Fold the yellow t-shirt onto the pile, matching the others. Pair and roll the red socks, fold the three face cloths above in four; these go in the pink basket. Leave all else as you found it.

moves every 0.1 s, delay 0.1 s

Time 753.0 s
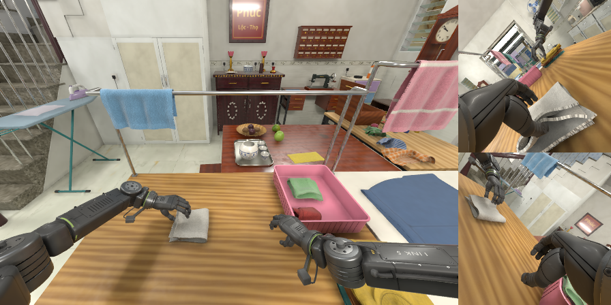C532 R538624328481591536457459581036t513515605i518563605m503563605r489564602l477565591e620561268 L454635352545589500411545500044t512489605i517432605m503432605r489432602l477430592e400584286 E500532

L500499499
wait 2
L498499499
L495500499
L491501500499500501500e502496503
L488503500499500502500
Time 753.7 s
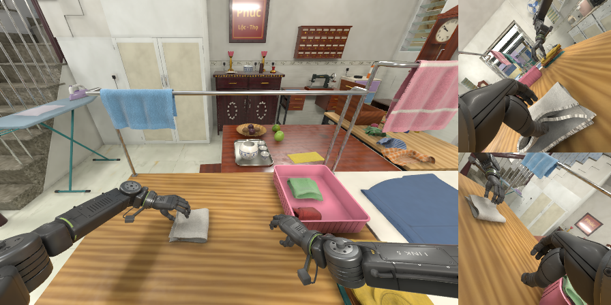C532 R538624328481591536457459581036t513515605i518563605m503563605r489564602l477565591e620561268 L453635352545589500411545500044t512489605i517432605m503432605r489432602l477430592e399584286 E500532

L487504501499499503500
L487506500500499504500
L490506500
R500499499 L492505500500498503500
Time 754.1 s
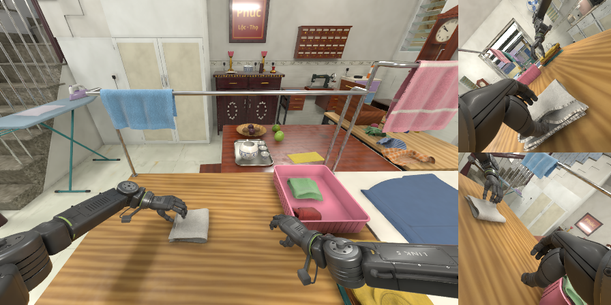C532 R538624328481591536457459581036t513515605i518563605m503563605r489564602l477565591e620561268 L450637353543590500410543499044t512489605i517432605m503432605r489432602l477430592e399583287 E500532

L495504500
hold
L499500499
hold
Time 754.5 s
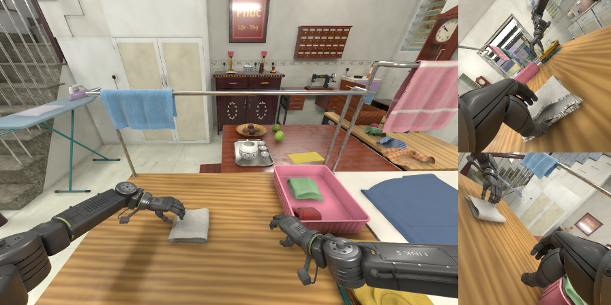C532 R538624328481591536457459581036t513515605i518563605m503563605r489564602l477565591e621561268 L448639353541591500409541498044t512489605i517432605m503432605r489432602l477430592e399583286 E500532

hold
L500501499501501500500
L500504499
L500508498501502500500
L500509498501502499500
L500509498500503499500
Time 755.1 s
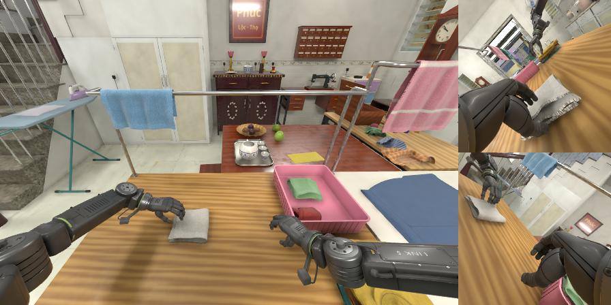C532 R538624328481591536457459581036t513515605i518563605m503563605r489564602l477565591e621561268 L448640353541591500409541499044t512489605i517432605m503432605r489432602l477430592e400584287 E500532

L501508499500503500500
L504506499500502502500
L507504499501501503500
L508502498501500504500
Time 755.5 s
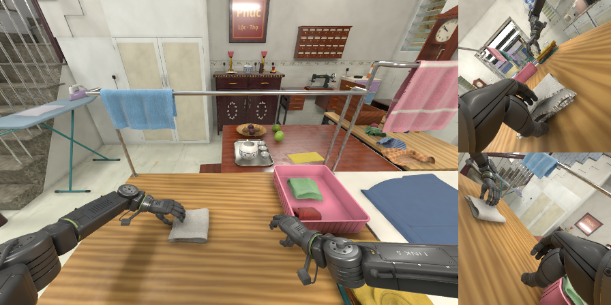C532 R538624328481591536457459581036t513515605i518563605m503563605r489564602l477565591e621561268 L448643353541591499409541501044t512489605i517432605m503432605r489432602l477430592e402586288 E500532

L508501498500500504500
hold
hold
hold
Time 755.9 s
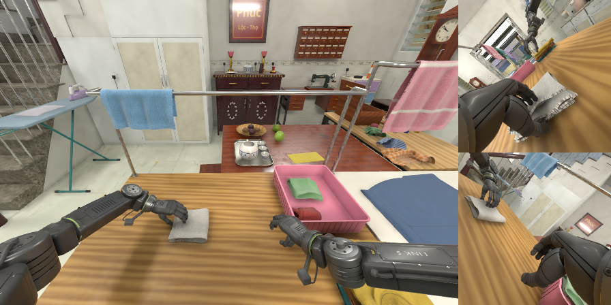C532 R538624328481591536457459581036t513515605i518563605m503563605r489564602l477565591e621561269 L450643353538593499407538502044t512489605i517432605m503432605r489432602l477430592e402585288 E500532

Lt501500500
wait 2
L501500499501500501500
L501500499501500503500
L502500499500500505500
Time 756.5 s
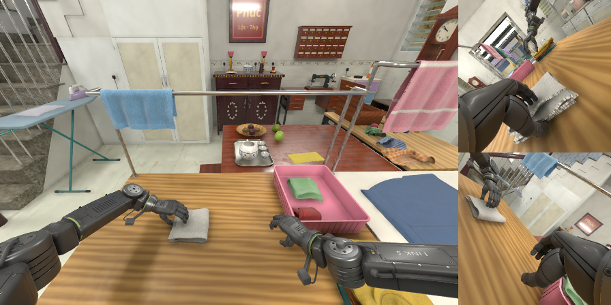C532 R538624328481591536457459581036t513515605i518563605m503563605r489564602l477565591e620561268 L450643353537593499407537502044t513489604i517432605m503432605r489432602l477430592e402585288 E500532

L503501500500500507500
L503501500500500508500
L503501499501500509500
L503501499501500509500
